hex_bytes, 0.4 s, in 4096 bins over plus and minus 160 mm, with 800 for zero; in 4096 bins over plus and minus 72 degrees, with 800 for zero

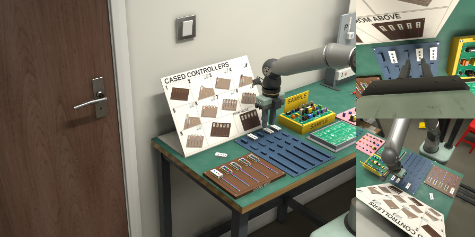R 334 804 1539, -1 100 -1, 82 1 57, 28. Camera 857, -1 45 89, 100 2 0

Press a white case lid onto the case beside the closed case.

85F88F86C800800800BF8
